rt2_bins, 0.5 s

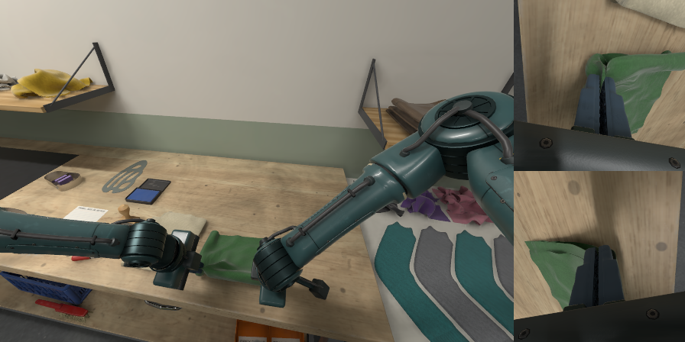R 384 -36 706, 38 -2 -92, -92 14 -38, 2. L 415 149 704, 34 -21 -92, 91 -16 38, 3. Base. Head 0 34. Camera 118 0 1201, 83 0 -56, 0 -100 0

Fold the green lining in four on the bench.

0 116 130 112 130 133 128 255 117 130 112 128 133 128 243 128 128 128 128 128
